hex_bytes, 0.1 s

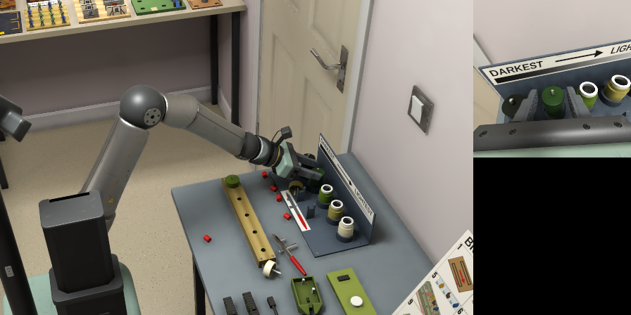R 226 1164 1367, 88 46 12, 13 -1 -99, 48. Base. Camera 1241, 1 63 77, 100 -1 0

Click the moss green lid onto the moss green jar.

7F07F17707FF7657F990F800800800
